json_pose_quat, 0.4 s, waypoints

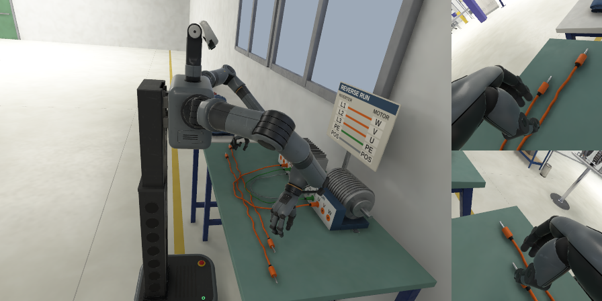R 393 -372 107, 9 -9 -99, -84 -54 -2, 31, tips 17 23 123, 26 71 125, 6 71 124, -13 40 66. L 350 325 106, 8 10 -99, 91 -41 3, 31, tips 17 -23 124, 26 -71 124, 6 -71 125, -13 -40 67. Base. Camera 27 -1107 784, 15 89 -43, 99 -12 9
{"right": {"position": [0.393, -0.372, 0.107], "rotation": [0.021, 0.875, -0.480, 0.061], "gripper": 0.031, "thumb": [0.017, 0.023, 0.123], "index": [0.026, 0.071, 0.125], "middle": [0.006, 0.071, 0.124], "ring": [-0.013, 0.040, 0.066]}, "left": {"position": [0.350, 0.325, 0.106], "rotation": [0.023, -0.837, -0.543, -0.061], "gripper": 0.031, "thumb": [0.017, -0.023, 0.124], "index": [0.026, -0.071, 0.124], "middle": [0.006, -0.071, 0.125], "ring": [-0.013, -0.040, 0.067]}, "base": [0.000, 0.000, 0.000]}

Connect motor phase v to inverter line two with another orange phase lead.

{"right": {"position": [0.337, -0.434, 0.065], "rotation": [0.044, 0.732, -0.678, 0.041]}, "left": {"position": [0.289, 0.353, 0.064], "rotation": [0.047, -0.691, -0.720, -0.040], "thumb": [0.017, -0.022, 0.123]}}
